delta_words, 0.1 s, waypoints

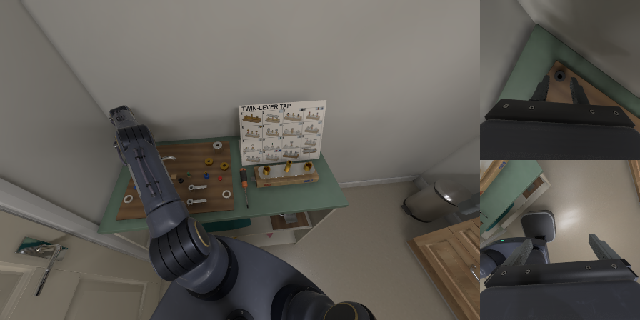R 470 296 99, 0 100 0, 90 0 -43, 110. L -529 675 637, -10 98 14, 82 0 58, 39. Base. Head 25 52. Camera 1583, 0 78 62, 100 0 0

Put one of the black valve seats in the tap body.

R right 0 tipaway 0 L left 3 down 17 away 2 B500500500 E499500
